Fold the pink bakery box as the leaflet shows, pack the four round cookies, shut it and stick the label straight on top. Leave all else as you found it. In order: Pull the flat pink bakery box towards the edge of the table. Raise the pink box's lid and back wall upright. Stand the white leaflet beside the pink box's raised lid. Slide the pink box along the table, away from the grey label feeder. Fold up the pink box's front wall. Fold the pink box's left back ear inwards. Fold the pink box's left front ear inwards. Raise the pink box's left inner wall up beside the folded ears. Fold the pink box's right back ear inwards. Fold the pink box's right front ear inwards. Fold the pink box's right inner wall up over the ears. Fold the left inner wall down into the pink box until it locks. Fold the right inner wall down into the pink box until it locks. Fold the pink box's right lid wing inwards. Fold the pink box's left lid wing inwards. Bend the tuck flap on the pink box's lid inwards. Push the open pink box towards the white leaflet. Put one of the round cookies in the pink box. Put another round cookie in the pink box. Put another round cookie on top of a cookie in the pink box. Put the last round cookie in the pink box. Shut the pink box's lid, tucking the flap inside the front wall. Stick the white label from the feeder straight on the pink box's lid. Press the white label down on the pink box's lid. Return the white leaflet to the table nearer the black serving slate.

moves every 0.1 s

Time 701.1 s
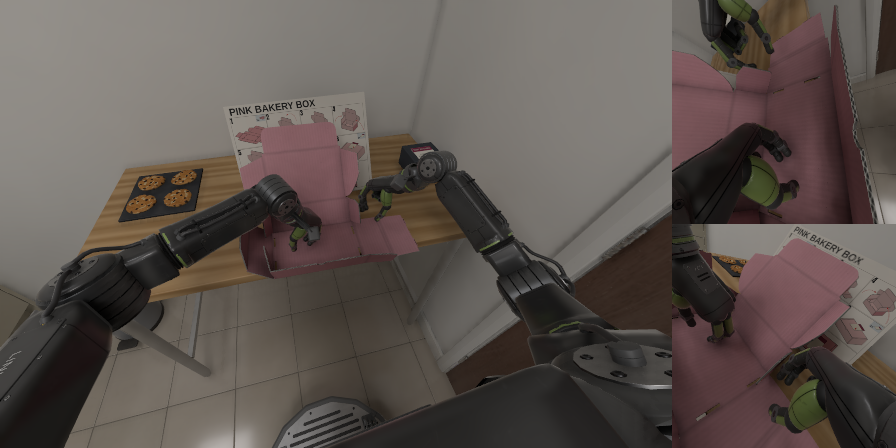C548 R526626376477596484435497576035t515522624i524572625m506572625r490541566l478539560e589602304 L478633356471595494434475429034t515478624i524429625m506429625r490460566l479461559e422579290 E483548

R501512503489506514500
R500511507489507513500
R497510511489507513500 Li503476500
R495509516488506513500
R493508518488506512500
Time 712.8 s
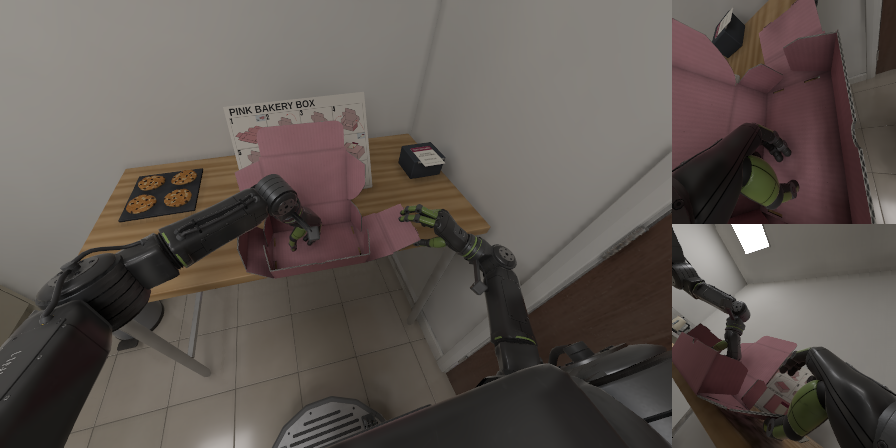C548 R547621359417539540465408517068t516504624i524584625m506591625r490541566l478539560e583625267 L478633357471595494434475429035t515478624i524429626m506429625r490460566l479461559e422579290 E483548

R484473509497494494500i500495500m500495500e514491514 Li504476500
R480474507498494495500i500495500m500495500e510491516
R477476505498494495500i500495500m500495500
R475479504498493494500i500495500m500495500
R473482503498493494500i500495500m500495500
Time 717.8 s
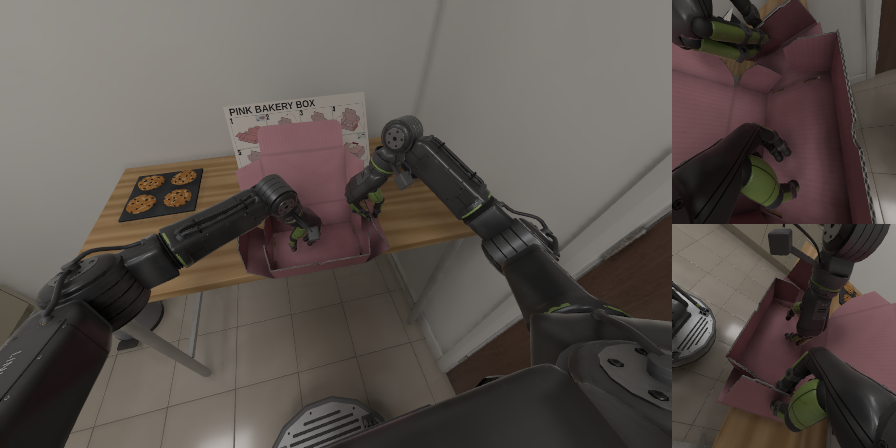C548 R521616363530595505405530496000t516528623i522542622m507544623r490543556l478542551e582589318 L478633356471595494434475429035t515478624i524429625m506429625r490460566l479461559e422579290 E483548

R490510497500500492500 Li504476500
R496503499500501497500
R500501499
R501501499500500501500t504513497i498496498m498493496
hold
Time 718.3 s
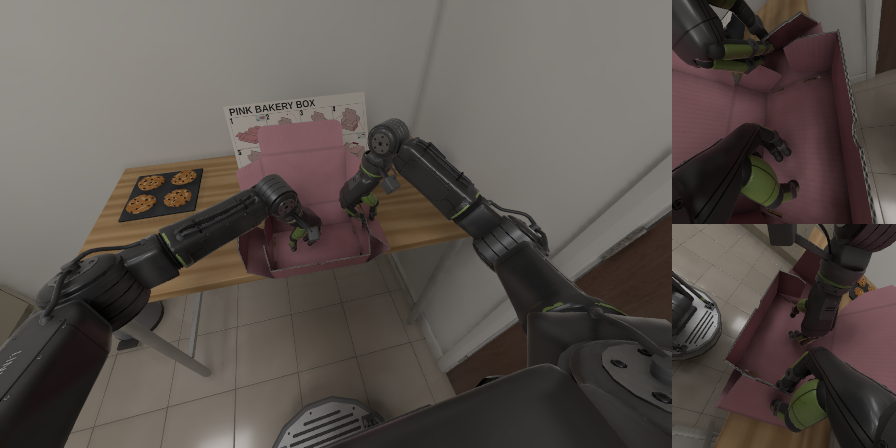C548 R520618363535594505406535497000t516528623i523542623m506544624r490543556l478542551e578589319 L478633356471595494434475429035t515478624i524429625m506429625r490460566l479461559e422579290 E483548

R500500499 Li503476501
Rt503511497m499494496
R500499499500500507500t501504499i499499499m500498498
R501498499500500515500t500499500i500501500m501501500 Li503476500
R503497500500500518500t500498500i501503501m502503500
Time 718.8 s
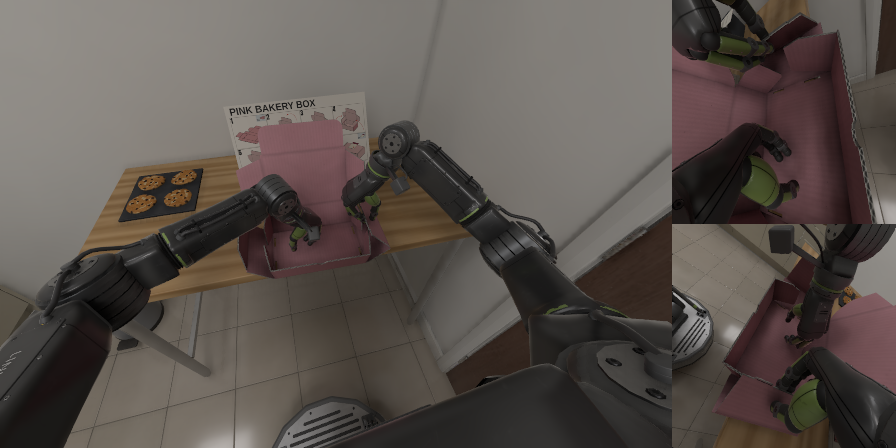C548 R519617363522597505403522497003t515526623i522543623m506545624r490543556l478542551e581590317 L479633356471596494434475429035t515478624i524428626m506429625r490460566l479461559e422579290 E483548

R503497500500500519500t501496500i501505501m501505500
R502496500500500519500t501489500i502524502m501522500r500499502l500499501
R503496500500500518500t501489500i501520501m500521501r500498506l501498505 Li503476500
R502495500501499518500t500491501i501515501r500499504l500498504
R503495500501499519500i499507501m499505501r500499503l501498504
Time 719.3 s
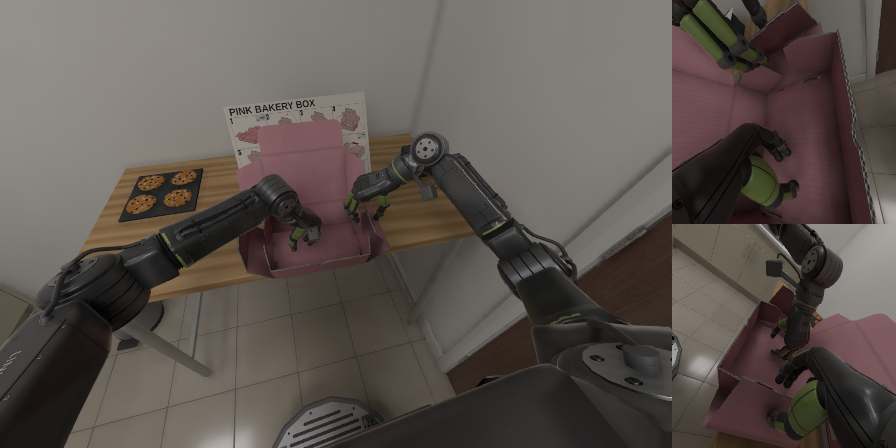C548 R519615363489599505401489496038t515513624i524564625m507567625r490541561l478540555e589595310 L478633356471596494434475429035t515478624i524429625m506429625r490460566l479461559e422579290 E483548

R504495500500500519500t500499501r500498504l501498503
R505496500500500518500t500502500l501499503
R505496500501500518500t500503500
R505496500501500517500t500504500r500500502 Li503475500
R499498500500500506500t500504500l500501501
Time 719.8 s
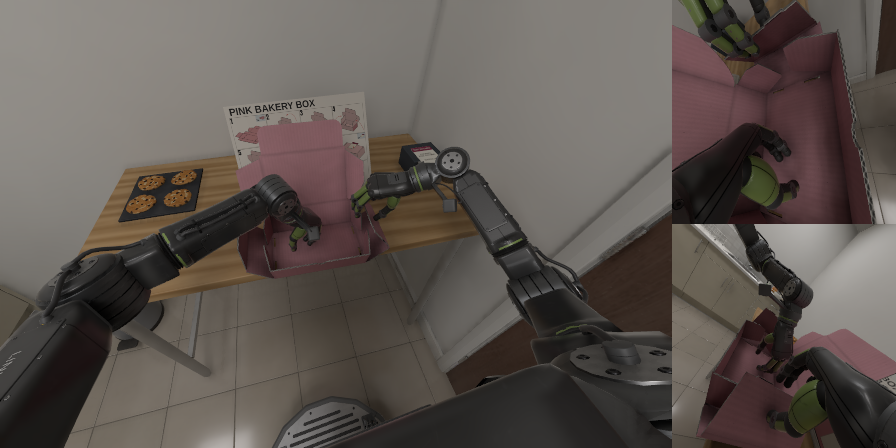C548 R520613363459591505409459496037t515515624i523567626m506567625r490539565l479538558e592602302 L478633356471595494434475429035t515478624i524429625m506429625r490460566l479461559e422579290 E483548

R492500499500499494500r500501501
R488501498501499488500t500503500r500501501l500501501
R488502498501500486500l500500501
R488502498501499486500
R489501499501499487500
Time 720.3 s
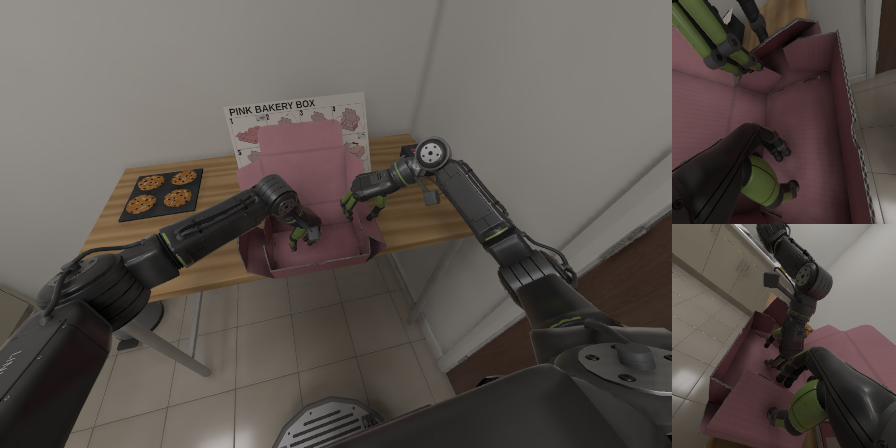C548 R515614362482598506402482493035t515518624i523567626m506567625r490540566l479539560e589598307 L478633356471595494434475429035t515478624i524428625m506429625r490460566l479461559e422579290 E483548

R493500499500500492500
R497500499500500497500
hold
R500500500t499500500
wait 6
Rt499500501 Li504475500
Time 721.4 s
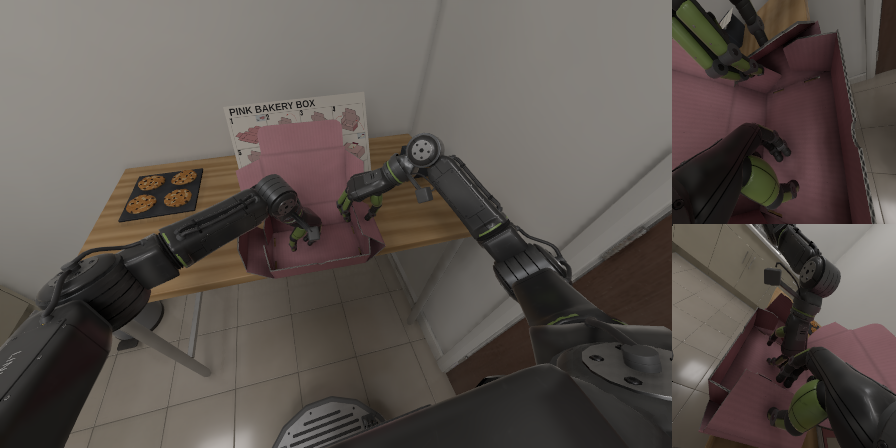C548 R514614362487599506401487493035t515517624i523567626m506567625r490540566l479539560e587597310 L478633356471595494434475429035t515478624i524428625m506429625r490460566l479461559e422579290 E483548

hold
hold
Rt499500500
hold
R495502499500500495500 Li503475500
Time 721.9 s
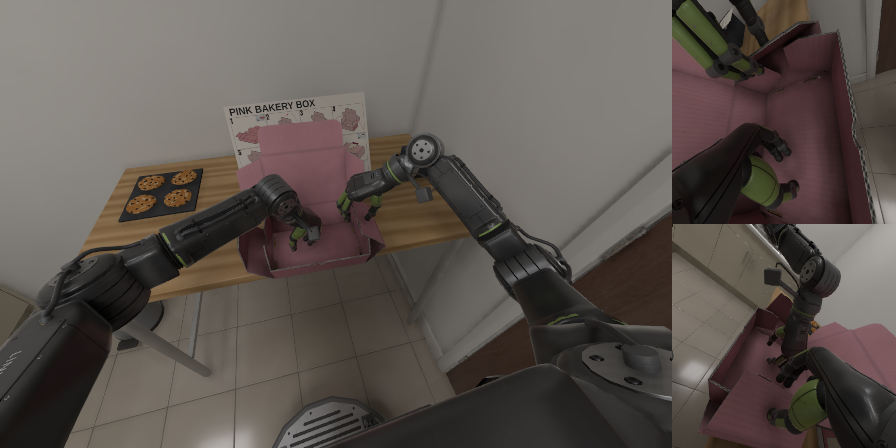C548 R514614362488599506401488494036t515517625i523567626m506567625r490540566l479539560e587596310 L478633356471595494434475429035t515478624i524428625m506429625r490460566l479461559e422579290 E483548

R489504498501500489500
R486505498501500486500t499500500
R487505498501500486500
R487505498501500487500
R488506498501500488500
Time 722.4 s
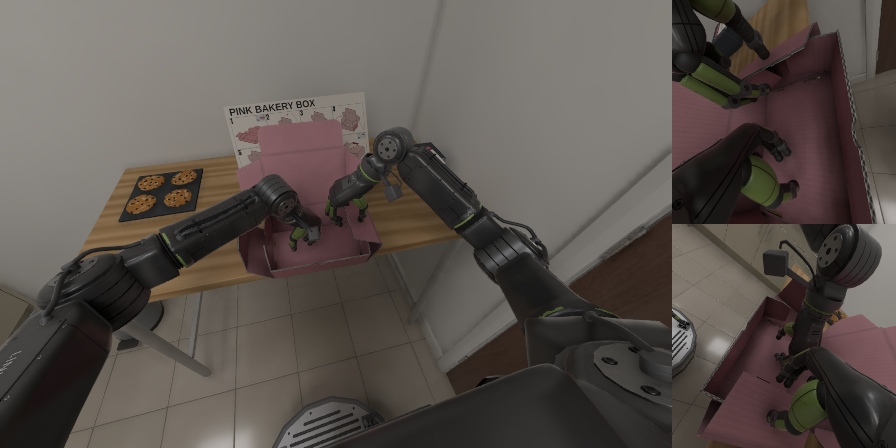C548 R508617361513599508401513494038t514515625i523567626m506567625r490540566l479539560e579593316 L478633356471595494434475429035t515478624i524428625m506429625r490460566l479461559e422579290 E483548

R489507498500500490500t500502499
R490507498500500491500
R493506499
R497503499500499499500t500504500
Rt500505500
Rt500506500m500501501
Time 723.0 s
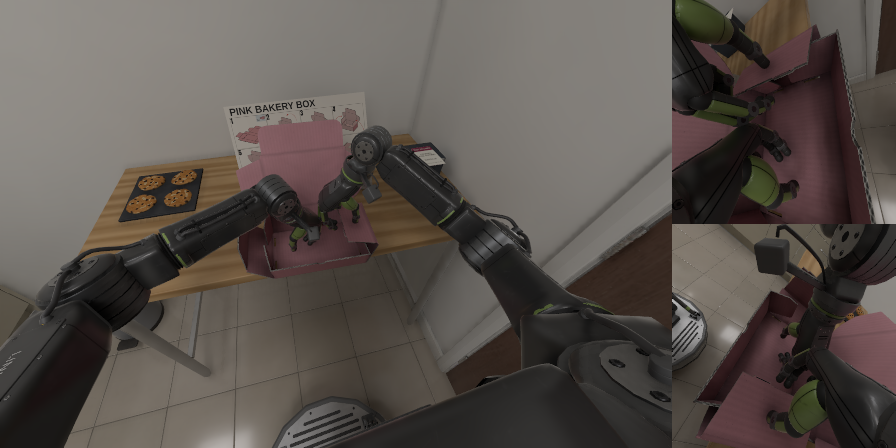C548 R505618360524597509403524494038t515514624i523567626m506566625r490540566l479539560e573591320 L478633356471596494434476429035t515478624i524428625m506429625r490460566l479461559e422579290 E483548

Rt500506500m500502501
Rt500506500
Rt500506500 Li503476500
R501503500
hold
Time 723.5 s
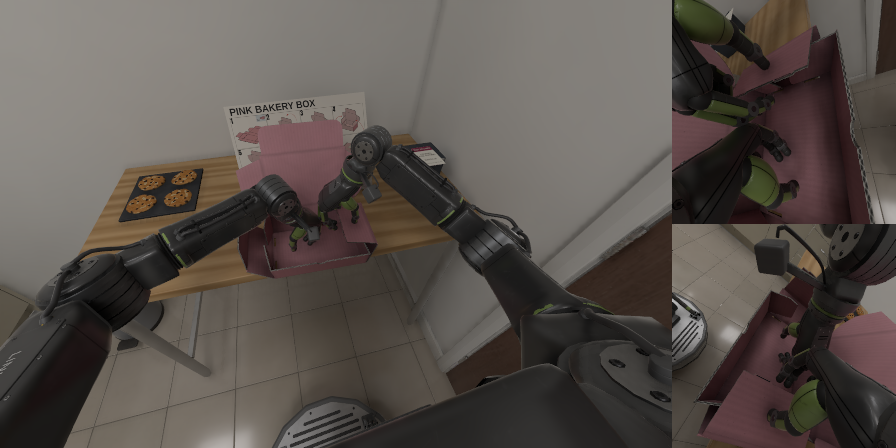C548 R505618360524597509403525493036t515516625i523567626m506568626r490540566l479539560e573591320 L478633356471596494434476429035t515478624i524428625m506429625r490460566l479461559e422579290 E483548

Rt500505500m500501500
hold
Rt500505500
hold
Rt500505500 Li503477500
Rm501500499
L497504498
L492499498
L487496498
Rm499500501 L484497497i502486500
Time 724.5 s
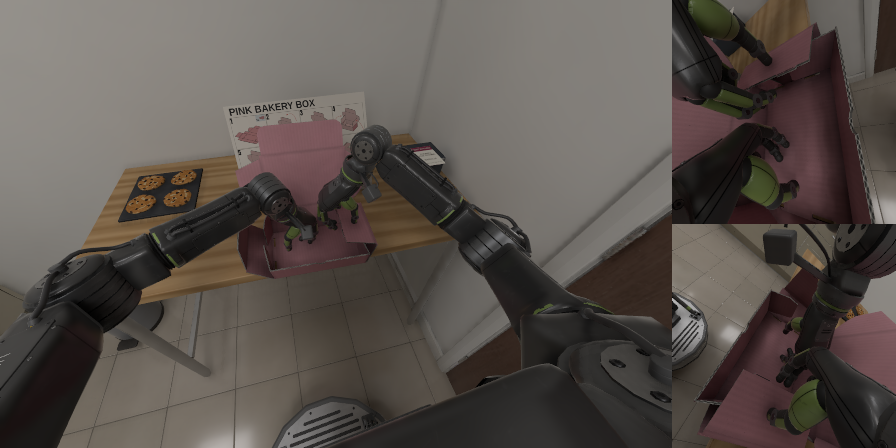C548 R505618360524597509403525493036t516517625i523567626m507568625r490540566l479539560e573591319 L475632355471595493434475429044t515478624i527410626m506429625r490460566l479461559e419578289 E483548

L482500496i500496500
L482503495i499505500
R500503499500500504500 L486507495i498510501
R499502498499500508500 L491512496499500501500i497515500
R498503498499500508500t499504499 L494513497i497518500
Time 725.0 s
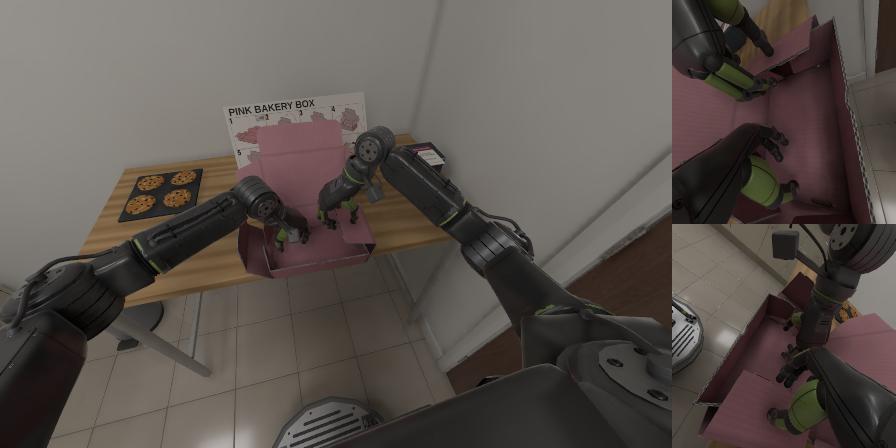C548 R504618359518598509402519494036t515517625i523567626m506568626r490540566l479539560e574592319 L470632355473596495433478429044t515478624i525409626m506429625r490460566l479461559e414579286 E483548

R496505499499500505500 Li497521500
R494506499 Li498522499
R493506498 Li499519498
R493507498 Li499513498
R493507498
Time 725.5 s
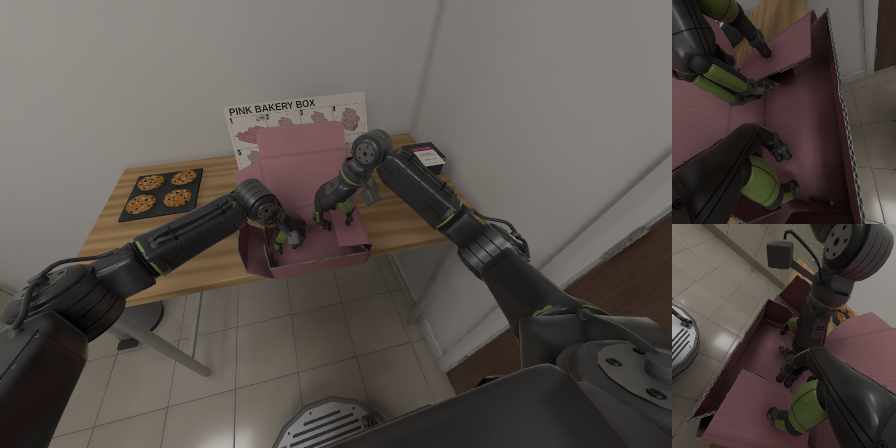C548 R501619359517598508402517494035t515517624i523567626m506568626r490540566l479539560e573593318 L469634354472596494434476429030t515478624i523437623m506429625r490460566l479461559e414580286 E483548

R496506498t499503500 L497504497i500500501m501499500
Li501497501m501499501
R500504499 Li501495502
Li501493502
Li501492502
Li501490502m500499501
Li502489502
Li502487502m500499501
R500504499t499502501 Li502486503
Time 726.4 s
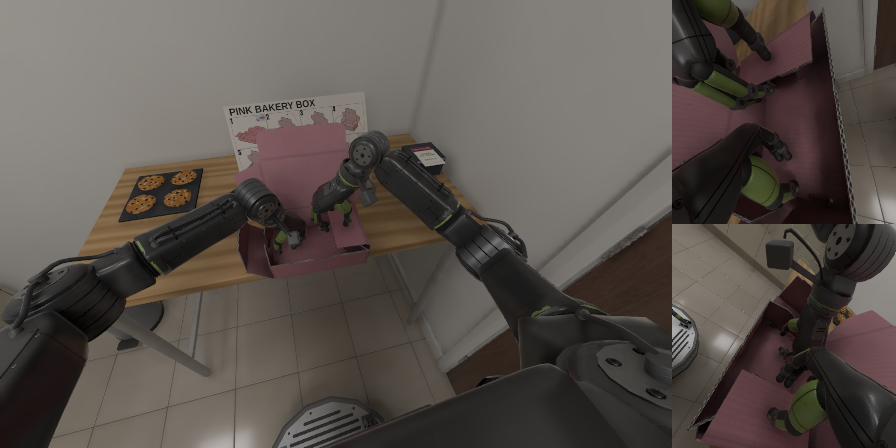C548 R500619359516598508402517493035t515517624i523567626m506568626r490540566l479539560e572593318 L469634354471595494434475429031t515478624i523436624m506429625r490460566l479461559e414580286 E483548

R498504500 Li502485503
R497505500 Li502483503m500499501
R498506500 Li502482503
R498506499 Li502481502
R498506500 Li502480502
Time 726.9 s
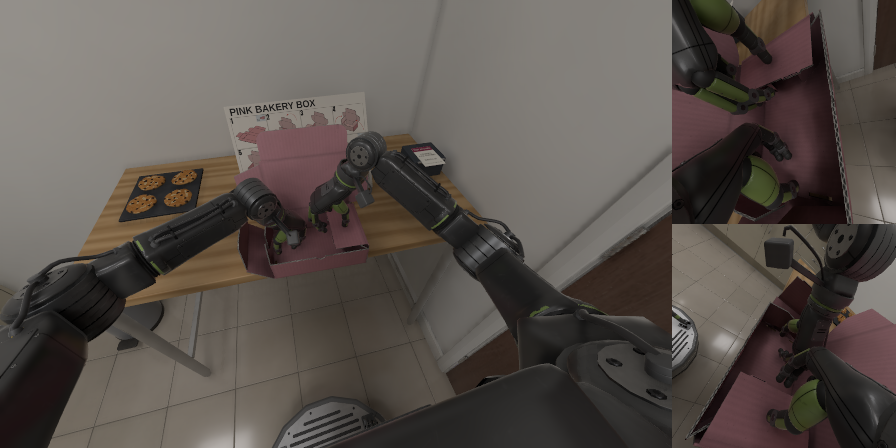C548 R499619359517598508402517494038t515515625i523567626m506568626r490540566l479539560e571594319 L469634354471595494434475429032t515478624i523434624m506428626r490460566l479461559e414580287 E483548

R499506500 L500490497500499498500i502479502
Rt499505499 L502468496502499493500i503478502e486489497
L502454497504499490500i501494500m500501499e481485495
L501452497505500488500i499510499
Rt498506500 L500458497506502487500i498514499
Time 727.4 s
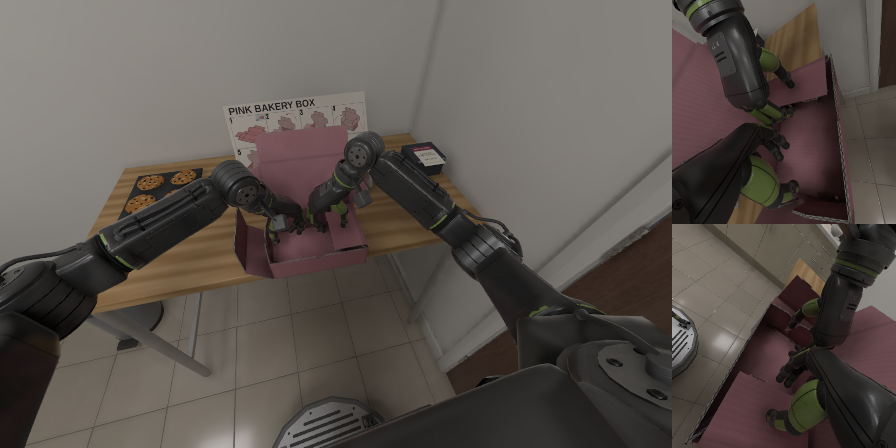C548 R498620358517598508402517494037t516515625i523567626m506568626r490540566l479539560e570594318 L470618352484599499432488428040t515478624i525418626m506428625r490460566l479461559e407575283 E483548

R501504499500499502500t498506500 L499462499508503487500
L498465499509503486500
Rt498506499 L498466500509503485500i500502500
L495469499510504485500
L491473497510504485500
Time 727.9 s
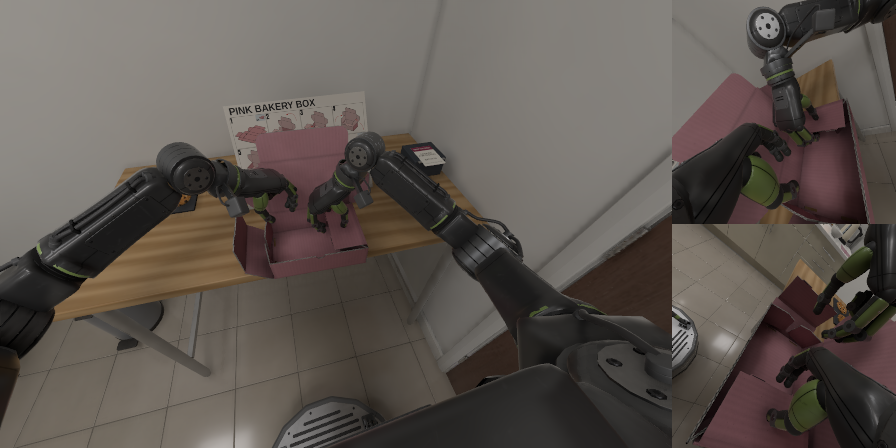C548 R498620358516598508402517493037t515516625i523567626m506568626r490540566l479539560e570594318 L470599353511598516428519433035t515478624i524428626m506428625r490460566l479461559e397576276 E483548

Rt497506499 L485479494510504485500
L480485491509504485500
L475491489510504486500
L472495488510505486500
R501504500 L472497488509505485500
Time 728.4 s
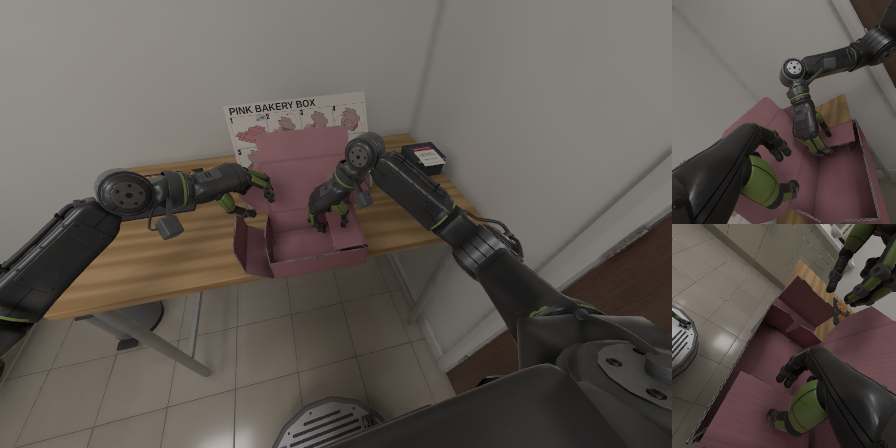C548 R498620358516598508402517493037t515515624i523567626m506568626r490540566l479539560e571594318 L459591349538587532432550446035t515478624i524428626m506428625r490460566l479461559e388584260 E483548

Rt497507500 L472497489509505485500
L480498492507503490500e497513480
L492499497
hold
Rt497508499 L502500500500501500500
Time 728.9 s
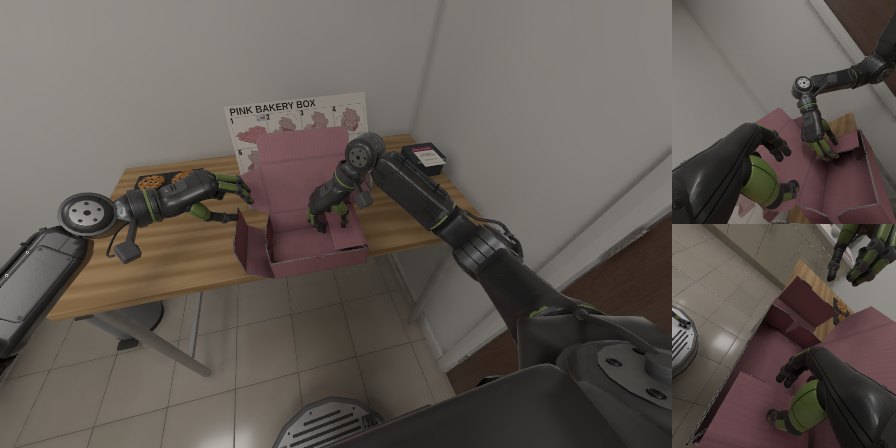C548 R498620358516598508402517493037t515515625i523567626m506568626r490540566l479539560e571594318 L451590346552577538439564454035t515478624i524428626m506428625r490460566l479461559e386590251 E483548

hold
hold
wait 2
Rt497508499 L501499500
L501498500
hold
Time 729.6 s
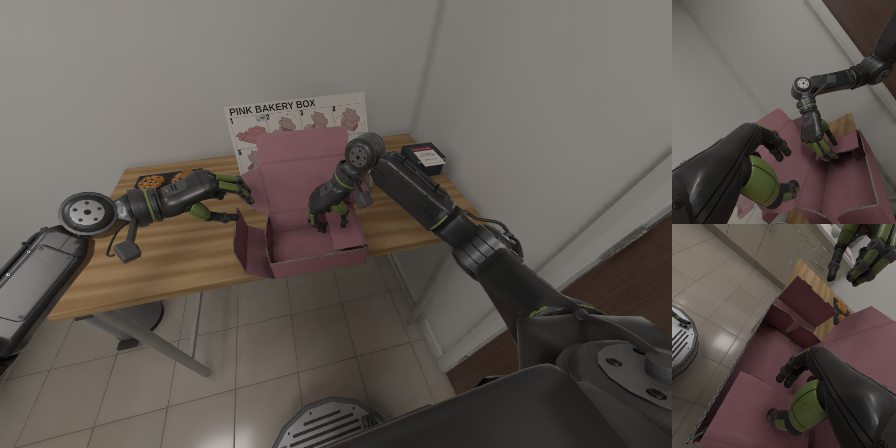C548 R498620358517598508402517493037t515516625i523567626m506568626r490540566l479539560e571594318 L451590346552576538438564455035t515478624i524428626m506428625r490460566l479461559e386590251 E483548

L501499500
hold
hold
hold
Lt500502501i500496501m500499501
Lt500511502i499486502m500491502r500502508l500500502
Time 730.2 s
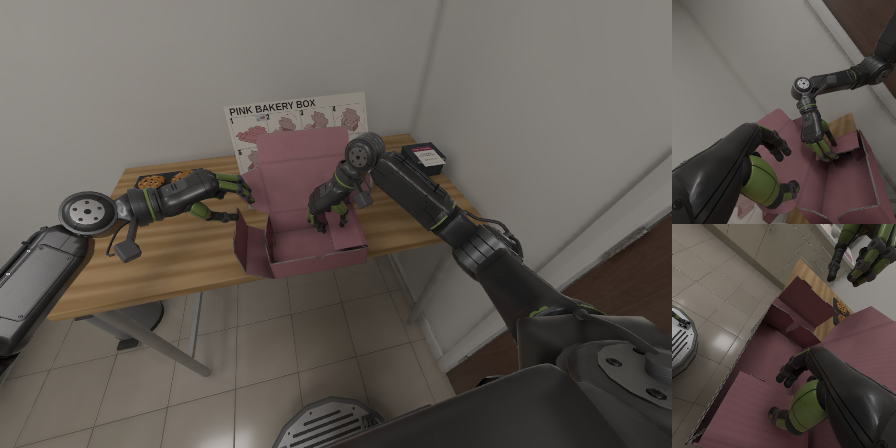C548 R498620358516598508402517493034t514518624i523567626m506568626r490540566l479539560e571594318 L451590346552577538438564455038t515479625i524426626m506428626r490460566l479461559e386590251 E483548

Rt499505500 Lt500523501i498478501m499479502r499495533l501502520
Rt499504500 Lt500529498i497473498m498475501r497461554l498483544
Lt500524496m498475498r499440546l493447544
Rt499503500 Lt500514497i499488497r500444522l490437523
Rt500503500 Lm499491498r498467502l495456502
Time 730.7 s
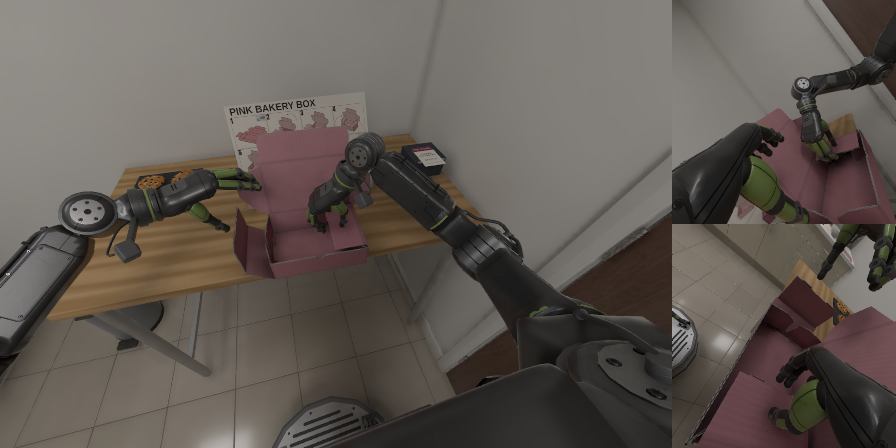C548 R498620358516598508402517493034t514518625i523567626m506568626r490540566l479539560e571594318 L451590346552577538438564455096t515512623i521396625m504396626r489404623l471409608e386590251 E483548

Lr499485498l499480493
Rt500502500 Ll501492496
hold
Rt500502500
Lr500499500l500498499
Rt500501500
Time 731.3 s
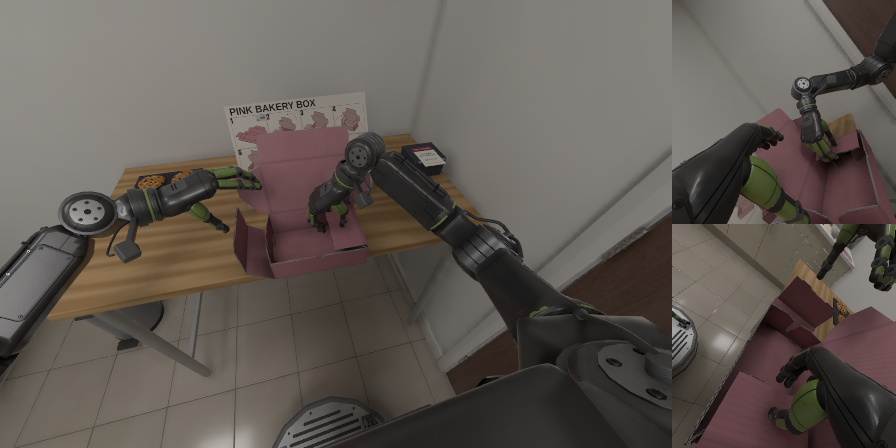C548 R498620358516598508402517493035t514518625i523567626m506568626r490540566l479539560e571594318 L451590346552576538438564455096t515513623i521394624m504393625r488393622l472396602e387590251 E483548

Rt501501500
hold
Rt501501500
hold
Rt501500500
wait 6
Rt502500501
hold
hold
Rt502500500
hold
hold
Rt502499500
hold
hold
hold
hold
hold
Rt503500501
hold
hold
Rt503500500
hold
L497503499503501496500
L490509498506504490500
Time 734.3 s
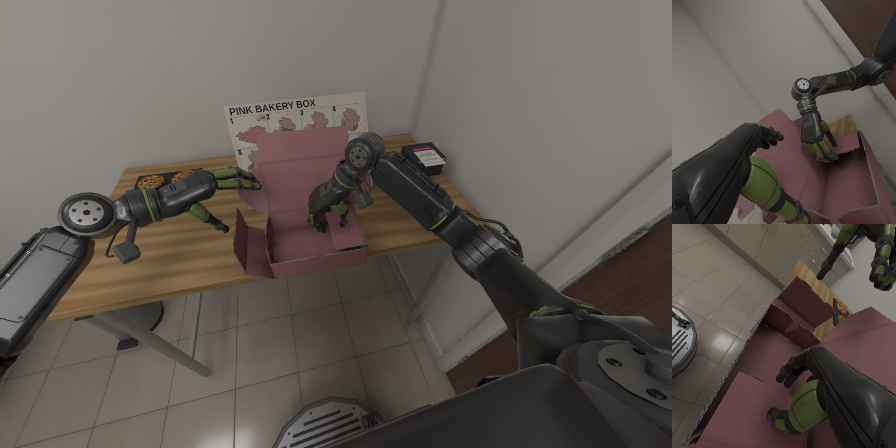C548 R498620358516598509402517493036t515517624i523567626m506568626r490540566l479539560e571594318 L451590345554575539439567456096t515513623i521394624m504393625r488393622l472396602e387592250 E483548

L485513497508505486500
L485515496509505485500
L487521496509505486500
L490527496508504488500
L495531497507504490500
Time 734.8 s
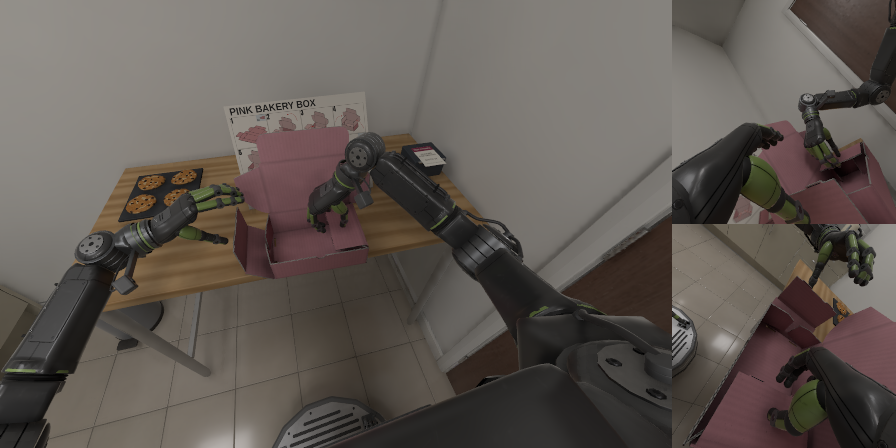C548 R498620358516598509402517493036t515517624i523567626m506568626r490540566l479539560e571594318 L444600344574551543456586474096t515513623i521394624m504393625r488393622l472396602e398607246 E483548

L499533498505504491500e520515506
L504530499504503494500e516510507
Rt503501501 L507524500503501496500
L510514500501501497500
L512506501501501498500
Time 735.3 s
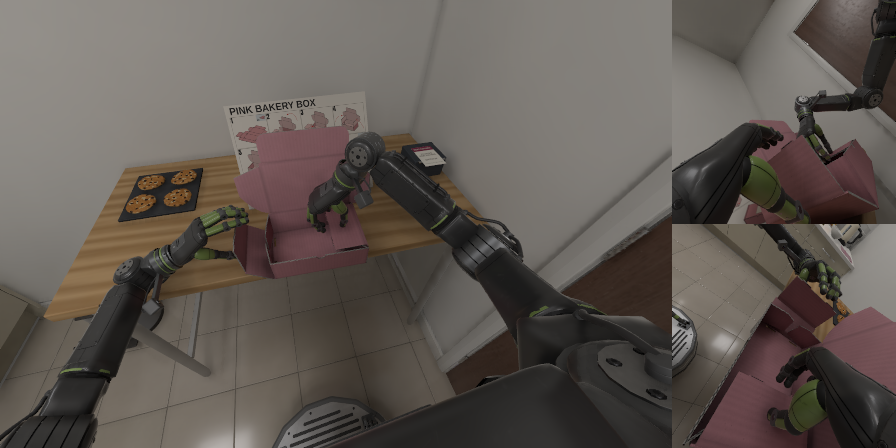C548 R498620358516598509402517493036t515517625i523567626m506568626r490540566l479539560e571594318 L446614344582539542466592482096t515513623i521394624m504393625r488393622l472396602e407613248 E483548

L513500502
Rt503500500 L514495503
L516492503500500500500
L518491503t501499500
L520493503
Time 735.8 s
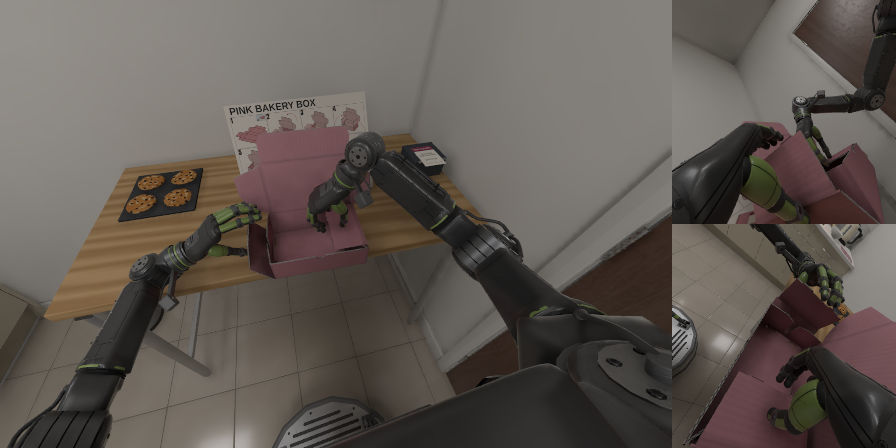C548 R498620358516598509402517493036t515517625i523567626m506568626r490540566l479539560e571594318 L453612345582538542467593483096t515513623i521394624m504393625r488393622l472396602e410615250 E483548

Rt503500500 L520495503
Rt503499500 L521498503499500502500
L521500504e503500504
L514500503499499502500t501498501e501499503
L506500501
